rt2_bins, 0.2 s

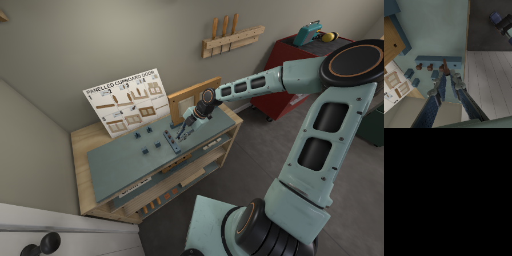R 357 316 944, -23 48 -85, -54 -79 -30, 13. Base. Camera -8 154 1525, 60 16 -79, 26 -97 0

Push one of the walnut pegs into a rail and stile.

0 141 130 119 139 72 146 255 128 128 128
